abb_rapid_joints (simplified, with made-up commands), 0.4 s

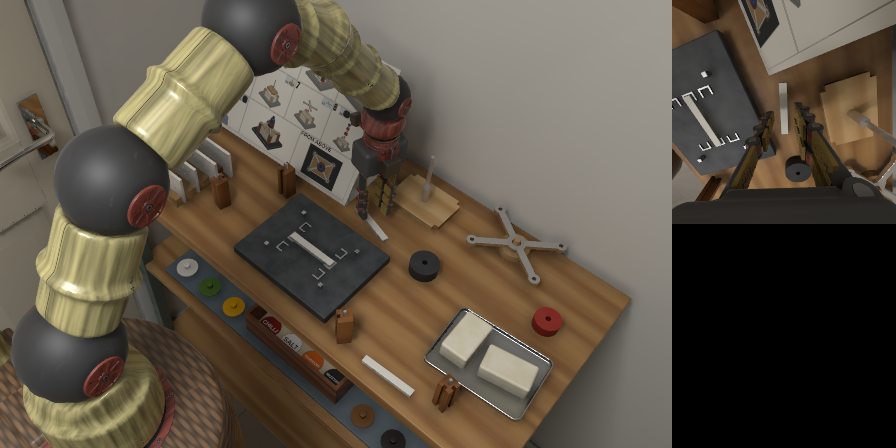R joints -4 31 29 81 0 40 109, 657 42 56, -1 0 -100, 96 -27 -1, 32. Torso joints 289. Base. Camera -50 -472 1081, 47 41 -78, 68 -73 3
MoveAbsJ [-3.7,30.7,28.8,80.8,0.1,39.8,109.2], v10, fine, tool0;
g_MoveTo 32.1;
Set_torso [288.7];
Set_base [0.0,0.0,0.0];

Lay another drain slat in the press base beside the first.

MoveAbsJ [-3.7,30.9,29.0,80.9,0.0,39.1,109.2], v10, fine, tool0;
Set_base [0.1,0.0,0.0];
